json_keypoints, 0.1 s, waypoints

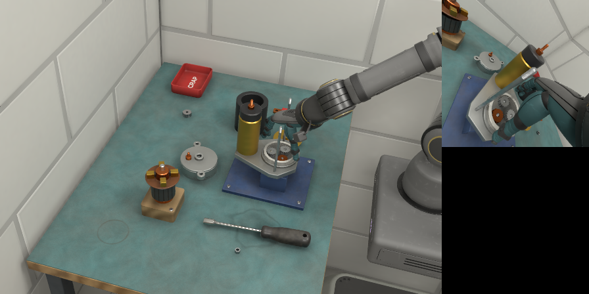R 409 42 105, 1 -1 -100, 82 -57 2, 81, tips 13 -10 103, 18 88 105, 3 88 106. Base. Camera 320 977 901, 18 -73 -66, -96 -27 4
{"arm": {"points": [407.2, 43.4, 225.2, 367.7, 70.7, 104.3, 450.3, 13.2, 106.2], "thumb": [12.6, -9.9, 103.4], "index": [17.8, 88.3, 104.5], "middle": [2.9, 88.4, 105.6]}, "base": [0.0, 0.0, 0.000]}

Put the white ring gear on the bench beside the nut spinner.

{"arm": {"points": [407.0, 43.4, 223.3, 367.6, 71.0, 102.4, 450.2, 13.5, 104.2], "thumb": [12.7, -10.1, 103.7], "index": [17.7, 88.0, 104.3], "middle": [3.0, 88.4, 105.6]}, "base": [0.0, 0.2, 0.000]}
